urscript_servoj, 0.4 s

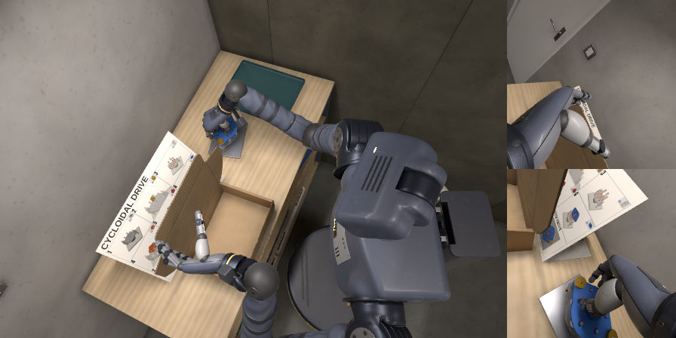R joints 13 28 24 100 45 -92 -31, 500 -429 107, 0 0 -100, 94 35 0, 21, tips 15 19 124, 15 67 125, 6 43 74, -10 40 66, -21 39 59. L joints 46 11 -35 140 8 -96 132, 490 7 448, 54 -84 -5, -80 -53 27, 96, tips 15 12 123, 21 -106 124, 4 -106 125, -13 -107 122, -28 -104 102. Torso joints 743. Base. Camera 232 179 1198, 11 -39 -91, -99 -3 -11
servoj([0.2325, 0.4947, 0.4107, 1.7539, 0.7919, -1.6131, -0.5482]) # right
rq_move(200) # right
set_thumb([0.015, 0.019, 0.124]) # right
set_index([0.015, 0.067, 0.125]) # right
set_middle([0.006, 0.043, 0.074]) # right
set_ring([-0.010, 0.040, 0.066]) # right
set_little([-0.021, 0.039, 0.059]) # right
servoj([0.8073, 0.1982, -0.6084, 2.4373, 0.1381, -1.6738, 2.3102]) # left
rq_move(0) # left
set_thumb([0.015, 0.012, 0.123]) # left
set_index([0.021, -0.106, 0.124]) # left
set_middle([0.004, -0.106, 0.125]) # left
set_ring([-0.013, -0.107, 0.122]) # left
set_little([-0.028, -0.104, 0.102]) # left
set_torso([0.743])
set_base([0.000, 0.000, 0.0000])

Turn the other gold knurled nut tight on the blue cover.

servoj([0.2422, 0.4496, 0.3695, 1.7995, 0.7413, -1.6173, -0.5042]) # right
rq_move(235) # right
set_thumb([0.015, 0.025, 0.124]) # right
set_index([0.015, 0.070, 0.125]) # right
set_middle([0.006, 0.043, 0.075]) # right
servoj([0.8056, 0.2002, -0.6062, 2.4386, 0.1399, -1.6721, 2.3099]) # left
set_base([0.000, 0.000, 0.0002])
